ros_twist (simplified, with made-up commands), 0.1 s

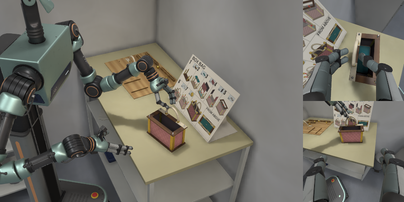R 411 -153 216, 50 71 -50, 82 -58 0, 126, tips 0 -75 146, 12 74 147, -12 74 147. L 593 172 195, 58 -25 -77, -52 -85 -11, 24, tips 0 21 146, 12 -20 147, -12 -20 147. Base. Camera 724 -1138 1251, -13 77 -62, 98 18 1

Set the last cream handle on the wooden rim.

right_twist: {linear: {x: 0.000, y: 0.000, z: 0.000}, angular: {x: 0.00, y: 0.00, z: 0.00}}
right_gripper: {position: 0.126}
right_thumb: {thumb_x: 0.000, thumb_y: 0.000, thumb_z: 0.000}
right_index: {index_x: 0.000, index_y: 0.000, index_z: 0.000}
right_middle: {middle_x: 0.000, middle_y: 0.000, middle_z: 0.000}
left_twist: {linear: {x: -0.002, y: 0.000, z: 0.043}, angular: {x: 0.00, y: 0.00, z: 0.00}}
left_gripper: {position: 0.024}
left_thumb: {thumb_x: 0.000, thumb_y: 0.000, thumb_z: 0.000}
left_index: {index_x: 0.000, index_y: 0.000, index_z: 0.000}
left_middle: {middle_x: 0.000, middle_y: 0.000, middle_z: 0.000}
cmd_vel: {linear: {x: 0.000, y: 0.000}, angular: {z: 0.00}}
